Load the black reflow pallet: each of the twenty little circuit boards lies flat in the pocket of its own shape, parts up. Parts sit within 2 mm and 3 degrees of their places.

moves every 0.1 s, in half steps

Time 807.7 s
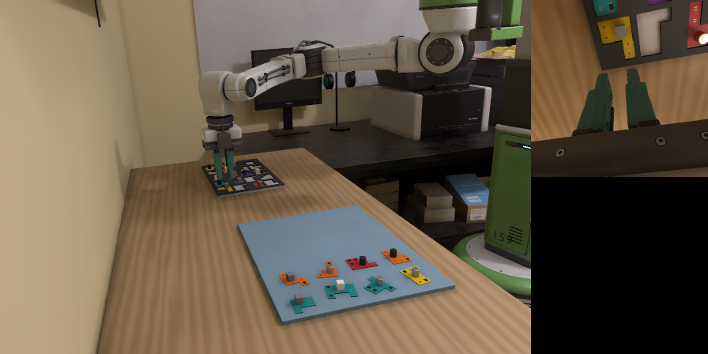C519 R467591513499600500596500529018e529524573

R536496394e474496449
R536496394500498498500e473498443
R538500393e474504439
R536500392498498500500e474502435
R536496394e475498431
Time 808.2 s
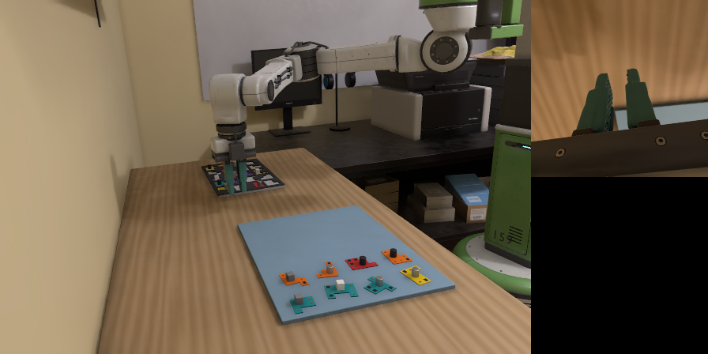C519 R477590485500600500595500530018e522523558

R536498394
R536500394500498500500
R536498394
R536500394e486500413
R536500394500498500500e491496411
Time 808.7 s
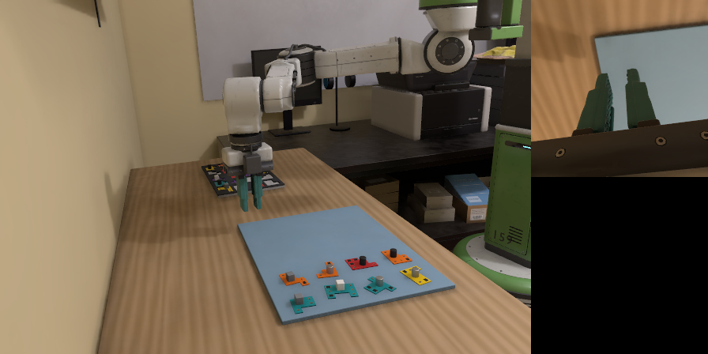C519 R486590457500600500595500531018e518524537

R536500394e495498408
R536502394e501506409
R536502394e506506406
R536504394498498500500e510504402
R536504394
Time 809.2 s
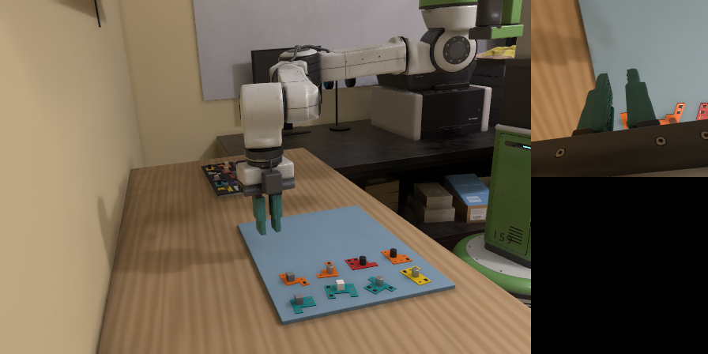C519 R495591430500600500595500533018e518525512

R533506398
R533510402
R528518417500498500500e530508418
R520522442
R512520467500500502500
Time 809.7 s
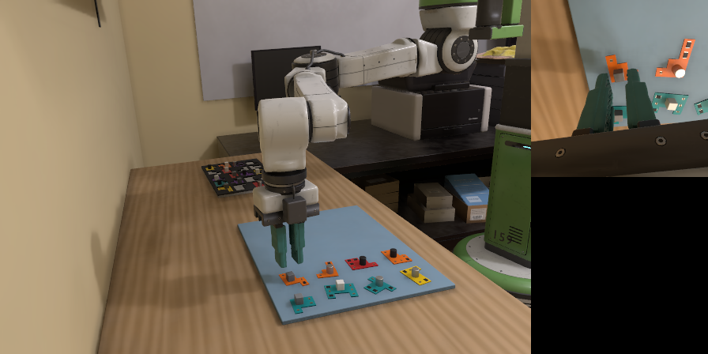C519 R503594407501600500594499534018e525527490

hold
hold
hold
hold
R498512500
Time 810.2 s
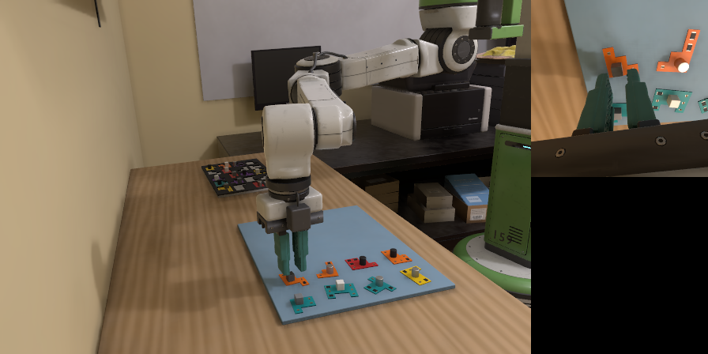C519 R504596405500600500594500533018e526528488

R498522502
R500524502
R500514500
hold
hold
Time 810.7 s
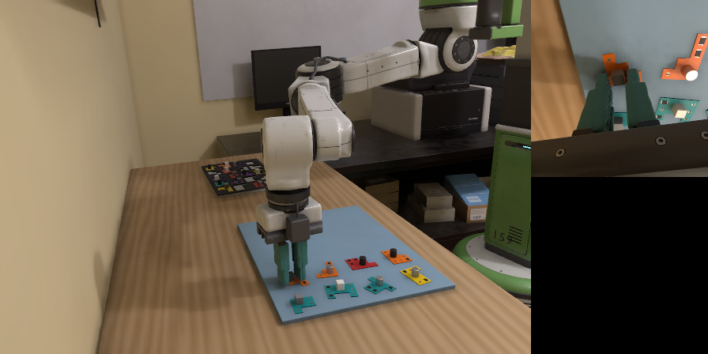C519 R503600405500600500594500533018e526531488

hold
R500500500500500500488
hold
hold
hold
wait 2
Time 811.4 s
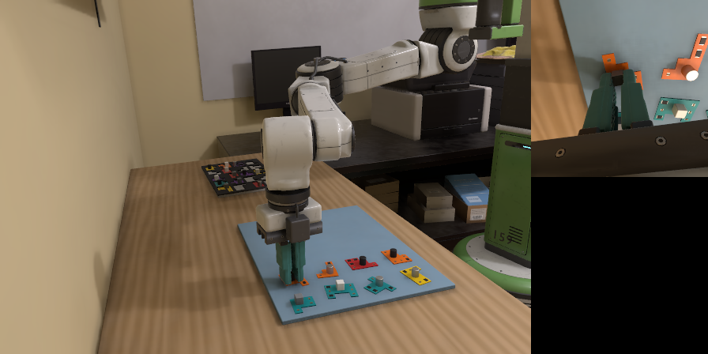C519 R503600405500600500594500533011e526531488

R500486502
R500466502
R498456510
R491462527e485474530
R481474556e476478559
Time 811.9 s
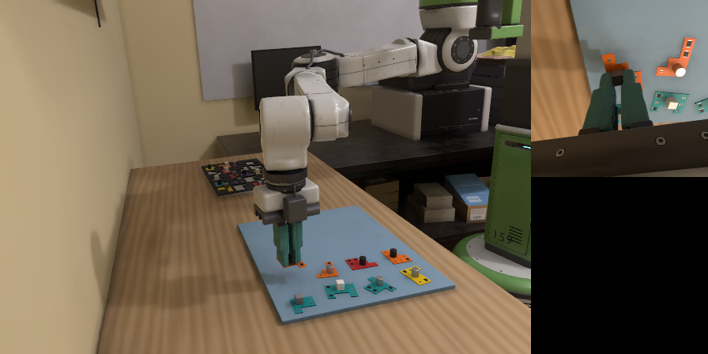C519 R502593409499600500594501533011e524527491

R472482584e470490584
R466488604500502498500e470492605
R465492610e476494608
R465494610e483496603
R464496607e490498598
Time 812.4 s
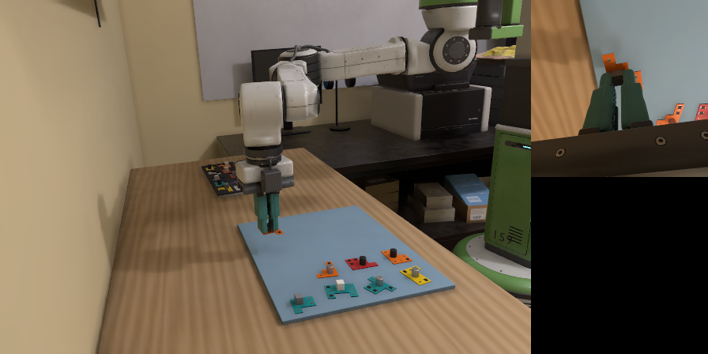C519 R493590436500600500595500533011e518525516

R463498609e496498599
R465498610500502500500e500494597
R465498610e506496596
R464498607e511496591
R464500607e514494585
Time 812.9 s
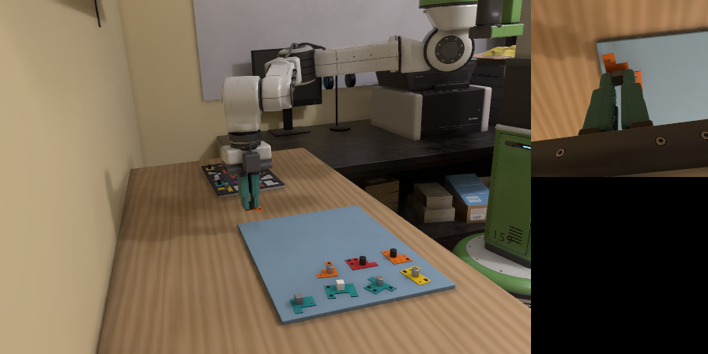C519 R485590462500600499595500532011e518524541

R465500610
R465498610502502500500
R463498609
R464500607e525498567
R466500608e526494563
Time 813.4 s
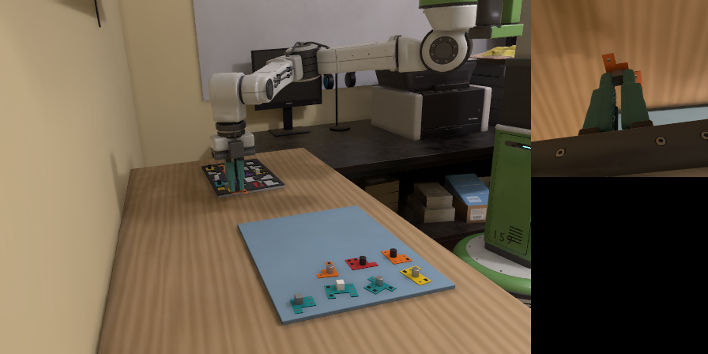C519 R474590493500600500595500531011e524524562

R466500608e528492561
R463502609500502500500e529498558
R463498609e528496551
R463500609e527498545
R466502608e524500538
